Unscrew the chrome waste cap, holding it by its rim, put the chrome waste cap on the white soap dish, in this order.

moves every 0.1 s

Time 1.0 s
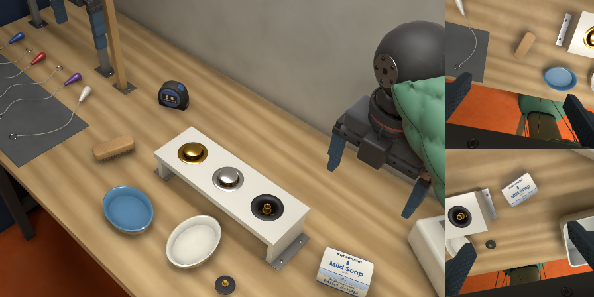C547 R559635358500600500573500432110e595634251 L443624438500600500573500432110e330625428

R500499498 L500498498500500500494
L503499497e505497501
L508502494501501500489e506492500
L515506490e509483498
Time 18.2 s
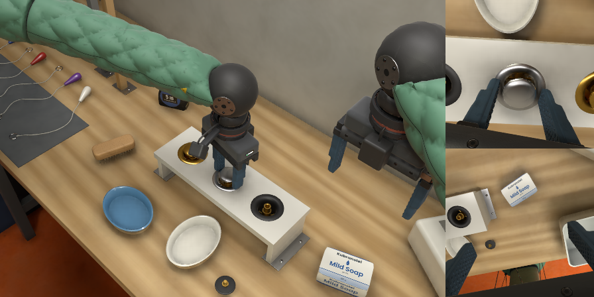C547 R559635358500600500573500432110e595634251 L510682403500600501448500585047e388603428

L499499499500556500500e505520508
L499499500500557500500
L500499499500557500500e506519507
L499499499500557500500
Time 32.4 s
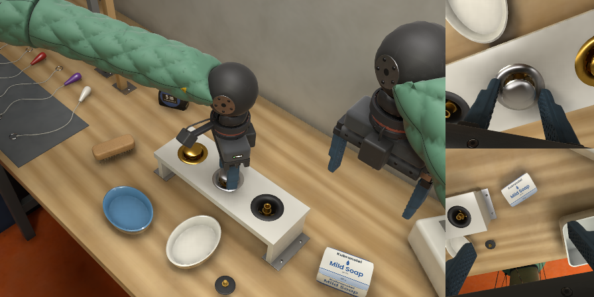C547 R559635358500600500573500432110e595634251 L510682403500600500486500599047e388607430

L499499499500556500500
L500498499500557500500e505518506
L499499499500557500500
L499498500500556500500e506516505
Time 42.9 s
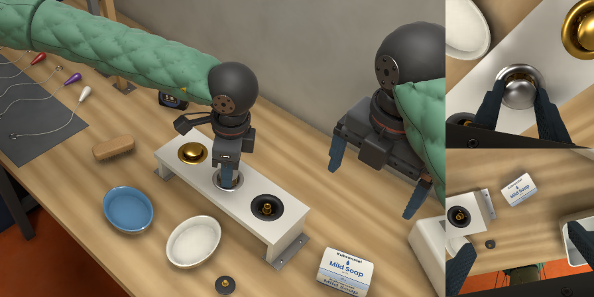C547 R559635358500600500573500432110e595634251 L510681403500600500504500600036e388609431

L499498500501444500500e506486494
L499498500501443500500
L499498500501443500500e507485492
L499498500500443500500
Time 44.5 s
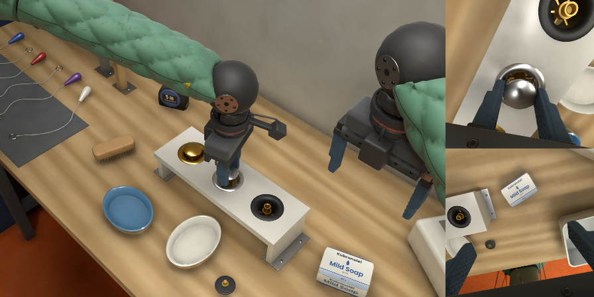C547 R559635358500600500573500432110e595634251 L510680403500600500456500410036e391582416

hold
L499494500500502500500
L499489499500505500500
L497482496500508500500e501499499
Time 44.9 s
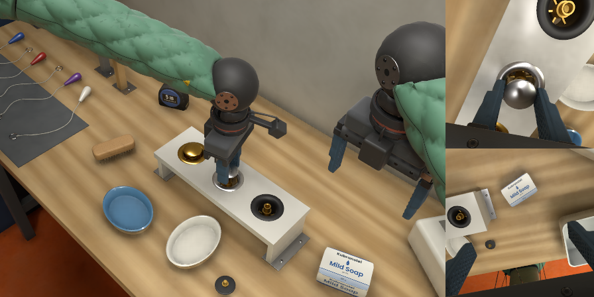C547 R559635358500600500573500432110e595634251 L510678403500600500453500412036e391582416

L493478490500510500500
L487479480500511500500
L480485470500512500500
L476494462500511500500
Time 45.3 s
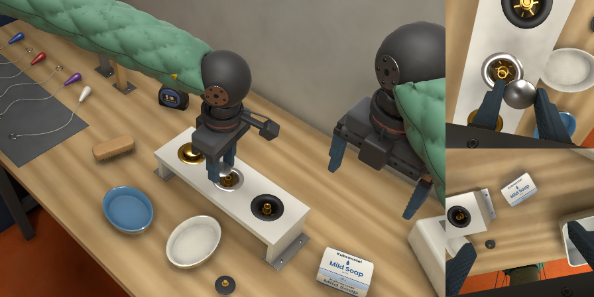C547 R559635358500600500573500432110e595634251 L506671395500600501440501420036e385579414

L473503457500511500500
L476514462499511500500
L481523470499512501500e505508505
L488528481499512501500e511511507
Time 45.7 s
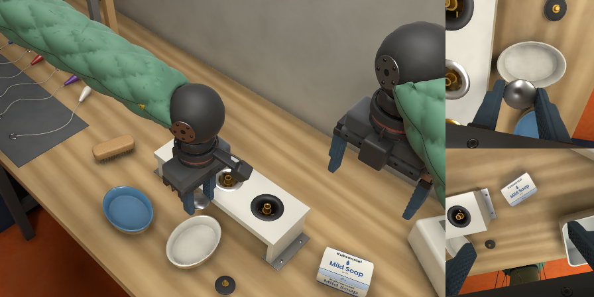C547 R559635358500600500573500432110e595634251 L496676380500600500427500431036e382579414

L493527488500511500500
L496520494500508500500
L496514496500506500500
L498507498
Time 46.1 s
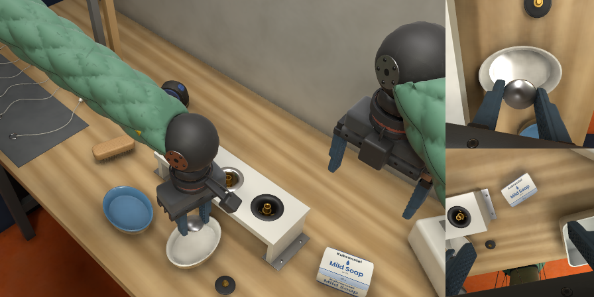C547 R559635358500600500573500432110e595634251 L494686376500600500419500442036e385582417

hold
L499499500500501500500
hold
hold
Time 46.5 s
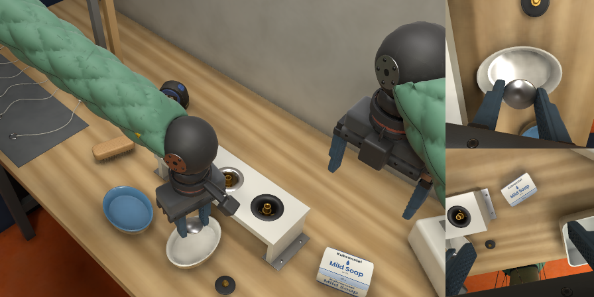C547 R559635358500600500573500432110e595634251 L494687376500600500418500443036e385583417

L499503500500499500500
L499509500
L499515500500499500500
L499517500500498499500
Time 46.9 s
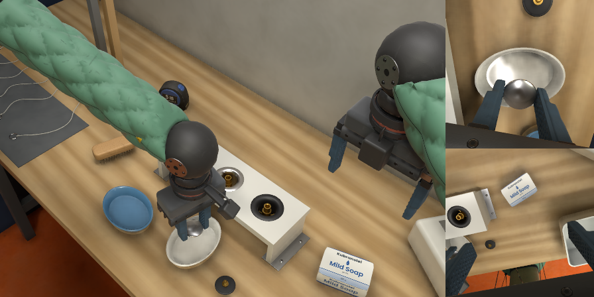C547 R559635358500600500573500432110e595634251 L494691377499600500419500442036e386584418

L499518499
L499516499500498500500
L499514499
L499511500500498500500
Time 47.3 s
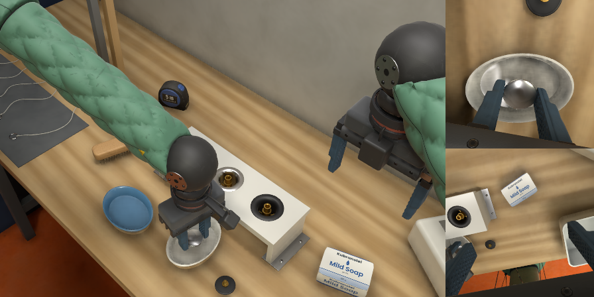C547 R559635358500600500573500432110e595634251 L494698377500600500420500440036e389587419

L499506500
L499503499
hold
hold
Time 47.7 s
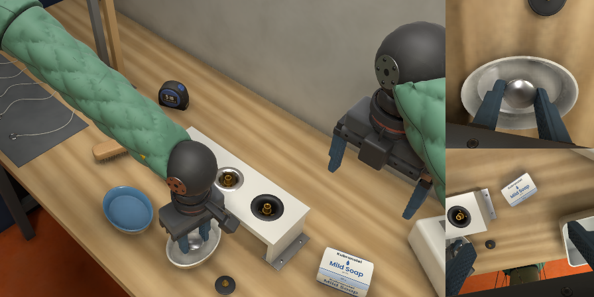C547 R559635358500600500573500432110e595634251 L494701376500600500421500439036e390588420

hold
L500499500500499500510
L500499500500499500509
hold
hold
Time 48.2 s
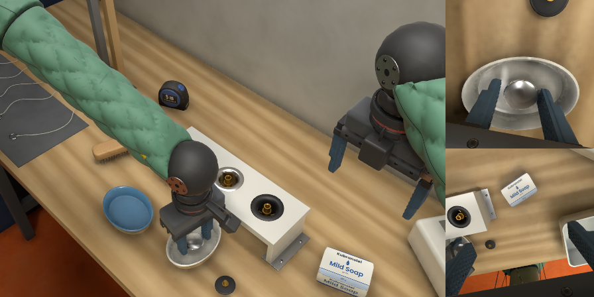C547 R559635358500600500573500432110e595634251 L494701377500600500421500438045e390588420

hold
L499493499
L499486499e500497498
L499479500
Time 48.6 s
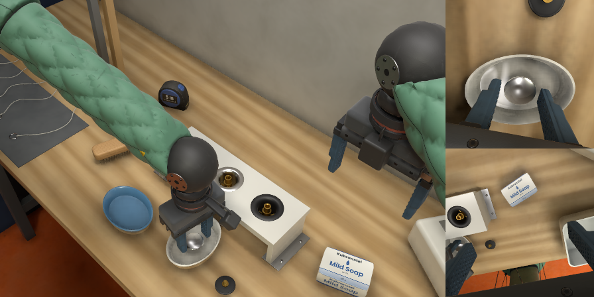C547 R559635358500600500573500432110e595634251 L494697377500600500421500438045e389586419

L499472500
L499466499
L499461499
L499459499
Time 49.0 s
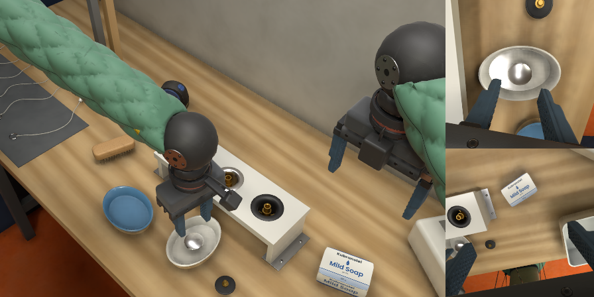C547 R559635358500600500573500432110e595634251 L494683376500600500421500438045e384582417

L499459500500501500532e492490494
L499463500
L499466500500500500540
L499473499500499500538
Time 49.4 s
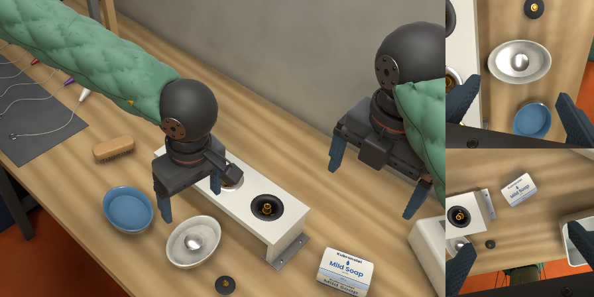C547 R559635358500600500573500432110e595634251 L494668377500600500421500439101e379577413

L500478499
L499485499
L499491500
L499495500
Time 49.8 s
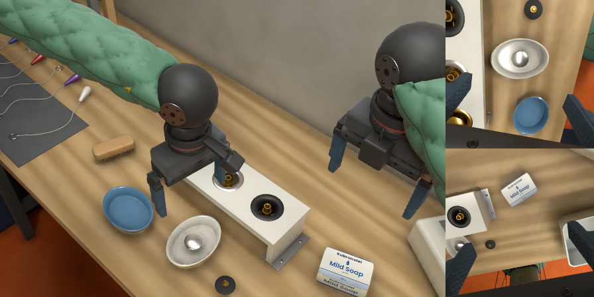C547 R559635358500600500573500432110e595634251 L494663377500600500421500438110e377575412

hold
hold
hold
hold
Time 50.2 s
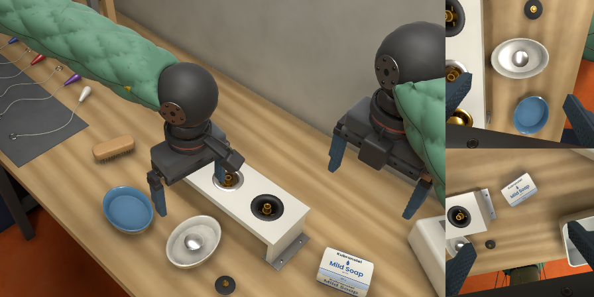C547 R559635358500600500573500432110e595634251 L494663377500600500421500438110e377575412

hold
hold
hold
hold
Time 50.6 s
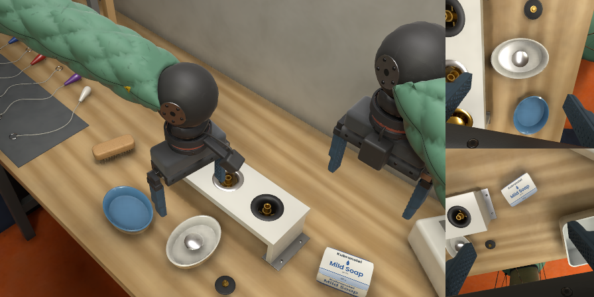C547 R559635358500600500573500432110e595634251 L494663377500600500421500438110e377575412

done
